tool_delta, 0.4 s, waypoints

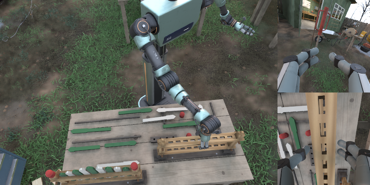R 278 1075 383, 0 100 5, 7 5 -100, 64, tips 0 -41 146, 12 40 146, -12 40 146. L 854 1065 1269, 76 19 -62, -58 -24 -78, 24, tips 0 21 146, 12 -20 147, -12 -20 146. Base. Camera 1323, -6 82 56, 100 8 0

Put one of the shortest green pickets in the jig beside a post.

R497498458500501501501t500500500i500501500m500501500 L500500500500500500501t500500500i500500500m500500500
